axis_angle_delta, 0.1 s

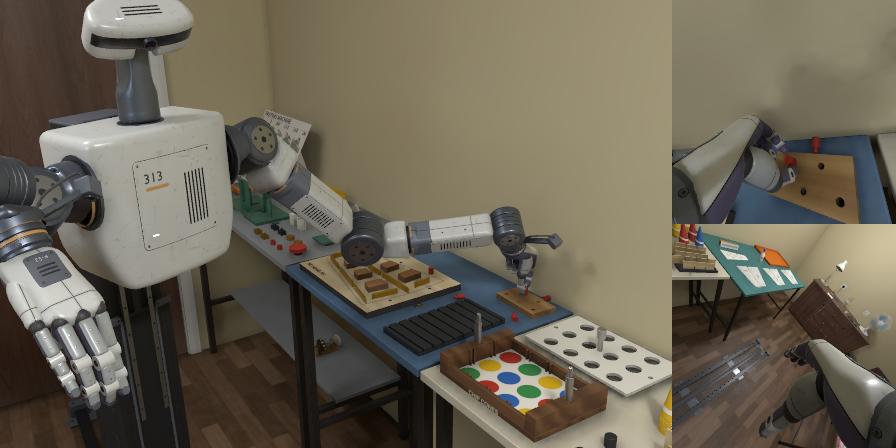R 445 -368 369, 0 0 -100, 100 0 0, 96, tips 15 -12 123, 21 106 124, 4 106 125, -13 107 122, -28 104 102. L 441 742 36, -1 6 -100, 16 -99 -6, 12, tips 15 -28 125, 15 -66 125, 6 -44 74, -10 -40 66, -22 -39 59. Base. Camera 1075 -665 751, -62 71 -34, 76 65 -5

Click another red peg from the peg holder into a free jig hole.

left position: 0.0 0.0 0.0; gripper: 0.3; thumb: 0.0 -0.6 0.0; index: 0.0 0.5 0.0; middle: 0.0 0.0 0.0; ring: 0.0 0.0 0.0; little: 0.0 0.0 0.0
base: 0.0 0.0 0.0
